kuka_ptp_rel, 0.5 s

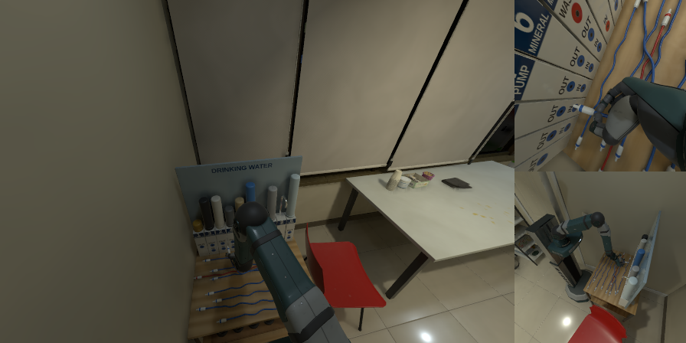R joints -20 64 108 -29 127, 590 207 882, 56 71 -43, 18 -61 -77, 0, tips 18 35 107, 20 50 108, 7 44 66. Torso joints 802. Camera 28 156 1775, 83 -16 -54, -19 -98 0

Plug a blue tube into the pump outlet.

PTP_REL {A1 1.66, A2 -0.65, A3 -1.07, A4 2.93, A5 8.89}
GRIP(0.2)
SET_thumb({thumb_x 0.5, thumb_y 2.7, thumb_z -2.4})
SET_index({index_x 1.0, index_y -2.1, index_z -1.5})
SET_middle({middle_x 0.0, middle_y 0.1, middle_z -0.9})
